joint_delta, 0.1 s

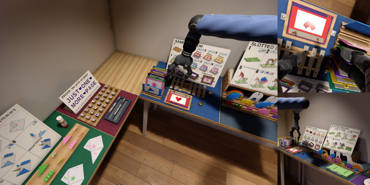R joints 95 34 -108 85 -71 10 56, 867 -204 948, -1 11 -99, 8 99 11, 83, tips 0 -59 177, 15 46 178, -15 46 178. Torso joints 775. Base. Camera 136 0 1588, 65 6 -75, 9 -100 0

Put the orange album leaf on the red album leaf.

R513470488483499501688481t500509500i500488500m500488500 T498 B500500500
